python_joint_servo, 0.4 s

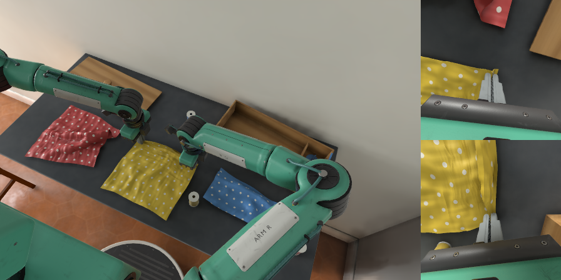R joints 101 31 -115 111 -88 69 -12, 517 -109 864, 0 0 -100, 100 -2 0, 2. L joints 94 33 -106 109 88 -76 -16, 527 106 864, 0 0 -100, 100 -3 0, 2. Torso joints 586. Base. Camera 144 -285 1706, 49 16 -85, 38 -92 5
right.servo_j([1.763, 0.547, -2.000, 1.935, -1.533, 1.204, -0.209])
right.gripper.move(0.002)
left.servo_j([1.635, 0.568, -1.842, 1.896, 1.544, -1.331, -0.277])
left.gripper.move(0.002)
torso.move(0.586)
base.move(0.000, 0.000, 0.000)

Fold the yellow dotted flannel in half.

right.servo_j([1.839, 0.565, -1.935, 1.936, -1.433, 1.286, -0.244])
right.gripper.move(0.000)
left.servo_j([1.710, 0.577, -1.780, 1.904, 1.636, -1.410, -0.294])
left.gripper.move(0.000)
